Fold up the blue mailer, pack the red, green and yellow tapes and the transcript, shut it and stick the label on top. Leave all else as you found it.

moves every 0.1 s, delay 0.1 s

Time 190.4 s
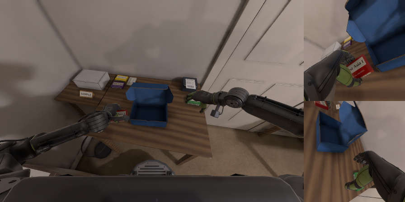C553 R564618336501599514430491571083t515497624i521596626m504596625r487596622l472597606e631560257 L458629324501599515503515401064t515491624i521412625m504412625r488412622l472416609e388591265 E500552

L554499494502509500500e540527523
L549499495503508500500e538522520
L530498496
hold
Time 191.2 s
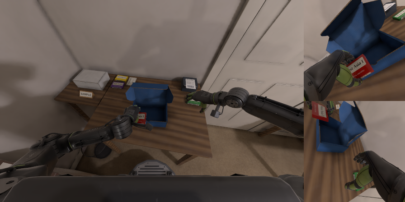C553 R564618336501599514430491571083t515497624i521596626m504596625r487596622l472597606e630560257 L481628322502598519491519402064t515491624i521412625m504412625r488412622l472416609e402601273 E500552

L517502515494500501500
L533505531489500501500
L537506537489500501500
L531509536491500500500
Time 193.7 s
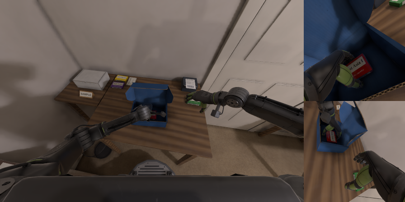C553 R563618336501599514430491571083t515497624i521596626m504596625r487596622l472597606e630560257 L498653341500600501490501400075t515498625i521409626m504408625r487406622l472404607e424606283 E500552

R509508502499508500500 L499479500t500507499m500497500
R517515504498515501500 L499459499t500510499i500494499
R521518505498518502500 L498452493t500504500i500498500e495488511
R521516508498519501500 L495455485e492489508
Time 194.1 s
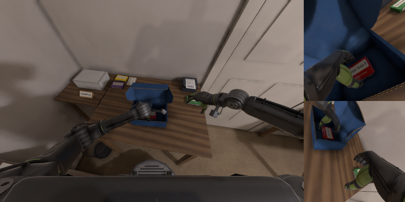C553 R568621337502599512439491579085t515496624i521597626m504597625r487597622l472596607e630561256 L498644341500600502491502400079t515500624i521406625m504406625r487406622l472404607e424604285 E500552

R517512512498519501500 L485469473502500500500t500499500i500501500e482496495
R513509517498518501500 L473482463506500499500t500501500i500499500m500498500r500498500l500499499e469501482
R509505522498518501500 L463490463510500499500e457500471
R507501526498519501500 L457493471513502499500e450493465
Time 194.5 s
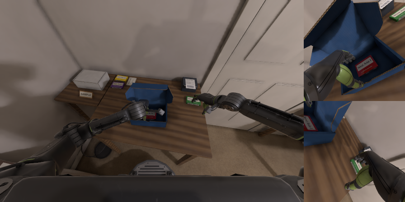C553 R576628343502600508464493593085t515496624i521597626m504597625r487597622l472596607e629564257 L491630331501600506491506401080t515501625i521406625m504406625r487405622l472404607e415602283 E500552

R506499529498519501500 L457493486509509501500e447479471
R506500530498518501500 L460493501502515502500e449466481
R506500531498518501500e485510525 L462492510499518503500e453458484
R506499530498519501500e483508526 L462492513499519503500e459455483
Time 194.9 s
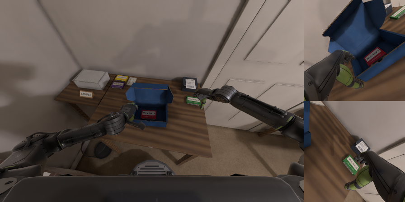C553 R580629357501600503495497600085t515496624i521597626m504597625r487597622l472596607e623571269 L472627326502598518475518405083t515502625i521404625m504404625r487404622l473407608e388588269 E500552

R507498530498519500500e481508526 L461491514499519503500
R506499527499517500500e481508524 L461491514499518503500
R503499516500510500500 L461490514500518503500
R500499504500503500500 L462491514500518502500
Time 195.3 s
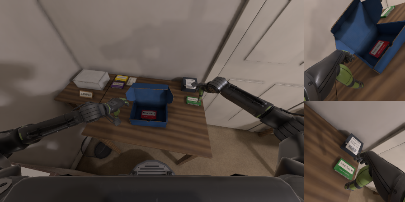C553 R583629369500600500522500598085t515496624i521597626m504597625r487597622l472596607e616574278 L455624332501599517448515416083t515502625i521404625m504404625r487404622l473407608e375570262 E500552

L462490514499518502500
L462491513499518503500
L462491514500518503500
L466492513500517503500
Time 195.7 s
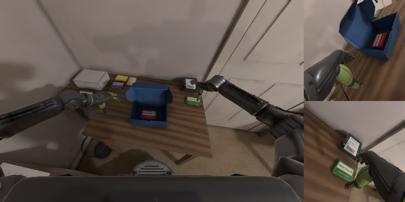C553 R583629370500600500523500597085t515496624i521597626m504597625r487597622l472596607e616574279 L438620339501599515426512433083t515502625i521404625m504404625r487404622l473407608e371560258 E500552

L480494507500512502500
L495497501
R501499498 L501498499500501500500
hold
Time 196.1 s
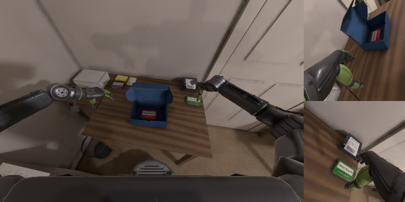C553 R583629370500600500523500597085t515496624i521597626m504597625r487597622l472596607e616574278 L430619342502599515418510444083t515502625i521404625m504404625r487404622l473407608e371559258 E500552

hold
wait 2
L501500498
R501499499
hold
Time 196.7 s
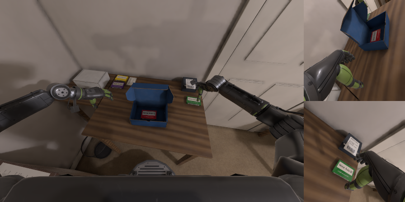C553 R583629369500600500523500597085t515496624i521597626m504597625r487597622l472596607e616574278 L431619342502599515418510444083t515502625i521404625m504404625r487404622l473407608e371559258 E500552

hold
hold
R501516503500501500500
R502534507
R501542506500501500500
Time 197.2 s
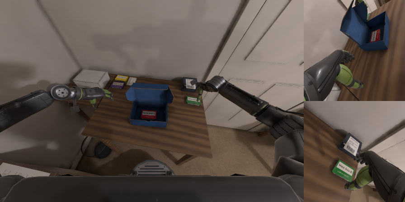C553 R583632370500600500523500597085t515496624i521597626m504597625r487597622l472596607e615575279 L431619342502599515418510444083t515502625i521404625m504404625r487404622l473407608e371559258 E500552

R501539504
R501528502
R502517502
R501512502
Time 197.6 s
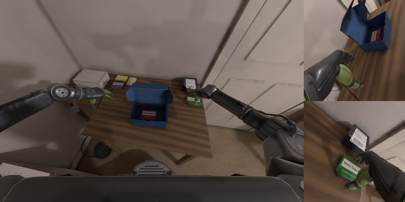C553 R584649372500600500524500597085t515496624i521597626m504597625r487597622l472596607e610582280 L431619342502599515418510444083t515502625i521404625m504404625r487404622l473407608e371559258 E500552

R501511502
R500507501
hold
hold
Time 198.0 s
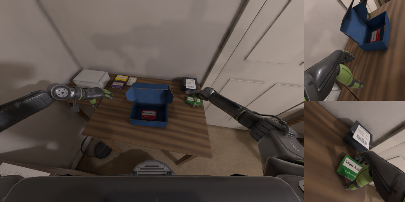C553 R584654374500600500524500597085t515496624i521597626m504597625r487597622l472596607e607584281 L431619342502599515418510444083t515502625i521404625m504404625r487404622l473407608e371559258 E500552

Rt500507500i500495500m500494500r500495500l500494502
Rt500513500i500489500m500488500r500489500l500488503
Rt500513500i500489500m500488500r500489500l500488502
Rt500511500i500490500m500489500r500489500l500498500
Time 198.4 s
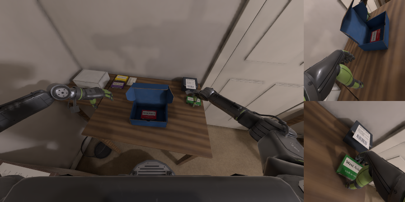C553 R584654374500600500524500597068t515505624i521589626m504589625r487589622l473585610e607584281 L431619342502599515418510444083t515502625i521404625m504404625r487404622l473407608e371559258 E500552

Rt500502500i500501500m501500500r500496500
Rt500510500i500499500m500500499r500500499
Rt500518499i500496500m500499499r500500499
Rt500519499i500492500m500496500
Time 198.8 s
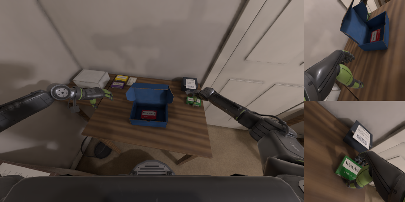C553 R584654374500600500524500597065t516507624i521588626m504588625r487587621l473585610e607584281 L431619342502599515418510444083t515502625i521404625m504404625r487404622l473407608e371559258 E500552

Rt500518499i500490500m500493500r501497500l500498500
hold
hold
R501493499t499518498
R500485499
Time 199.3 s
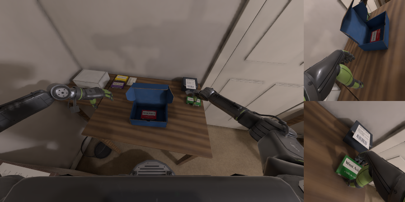C553 R584653374500600500524500597064t516508624i521587626m504587625r488587621l473583610e608584281 L431619342502599515418510444083t515502625i521404625m504404625r487404622l473407608e371559258 E500552

R500471497e510486500
R499458495
R499452493
R496455490
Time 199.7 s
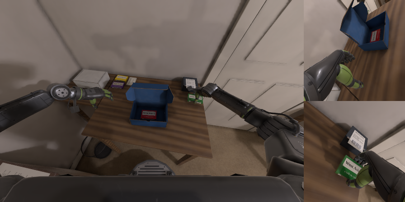C553 R584642373500600500524500597064t515508624i521587626m504587625r488587621l473583610e612579280 L431619342502599515418510444083t515502625i521404625m504404625r487404622l473407608e371559258 E500552

R488471477501499500500
R479487464502498500500
R475495457502498500500
R473497455502498500500e510499484
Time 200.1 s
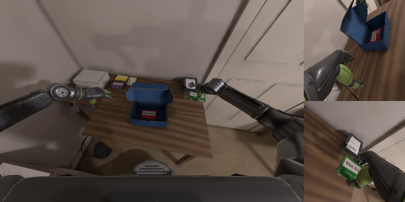C553 R577629361501600503522497597064t515508624i521587626m504587625r488587621l473583610e619575273 L431619342502599515418510444083t515502625i521404625m504404625r487404622l473407608e371559258 E500552

R473499455502498500500e508499487
R474499456502498500500
R473500455501498500500
R473499456501498500500
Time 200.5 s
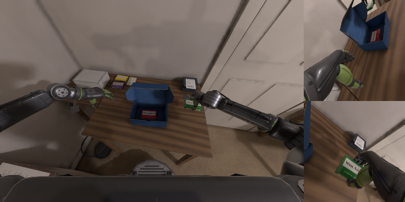C553 R565628342501600507520493598064t515508624i521587626m504587625r488587621l473583610e622575267 L431618342502599515418510444083t515502625i521404625m504404625r487404622l473407608e371559258 E500552

R472499457502497500500
R470498459502497499500
R465498464502498499500
R460499471502498500500e476525515
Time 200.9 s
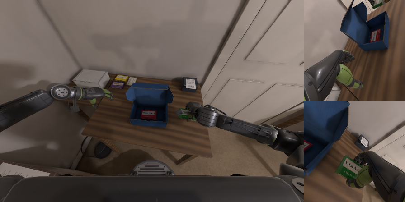C553 R552628324502599510516490598064t515508624i521587626m504587625r488587621l473583610e618583267 L431618342502599515418510444083t515502625i521404625m504404625r487404622l473407608e371559259 E500552

R455499481502497500500e467528522
R452499490503497499500e458530526
R451499497502498499500e453527527
R450498502502498500500e450522526
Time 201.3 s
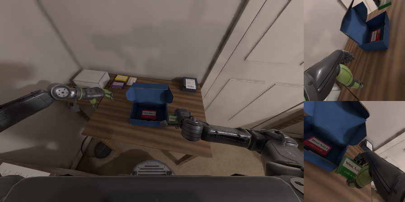C553 R532628317502599514513486598064t515508624i521587626m504587625r488587621l473583610e601595278 L431619342502599515418510444083t515502625i521404625m504404625r487404622l473407608e371559259 E500552

R451498503502498500500e450517523
R455499503502498500500e453513519
R473498501502498500500e472506510
Re491501503 L502498499
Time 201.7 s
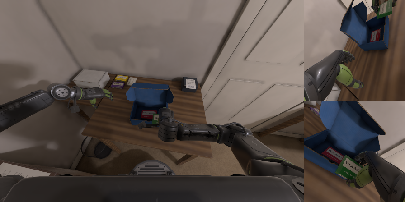C553 R513627319502599517510483598064t515508624i521587626m504587625r488587621l473583610e585600285 L431619342502599515418510444083t515502625i521404625m504404625r487404622l473407608e372559258 E500552

R501499499
hold
R499500502499500500500
R488501516495500501500
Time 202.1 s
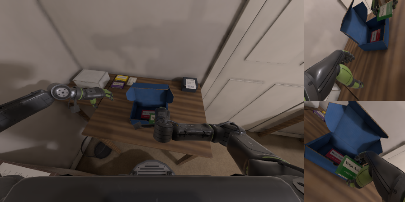C553 R511628319502598517509483598064t515508624i521587626m504587625r488587621l473583610e583601286 L431619342502599515418510444083t515502625i521404625m504404625r487404622l473407608e371559259 E500552

R476503531490500501500
R473505537489500501500
R476508537491500501500e473492516
R485514532495500501500e482493511
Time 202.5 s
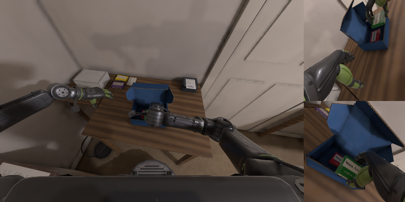C553 R501630332501600503509497600064t515508624i521587626m504587625r488587621l473583610e571599293 L431619342502599515418510444083t515502625i521404625m504404625r487404622l473407608e372559258 E500552

R494520526
R499529513
R501534503
R501525499
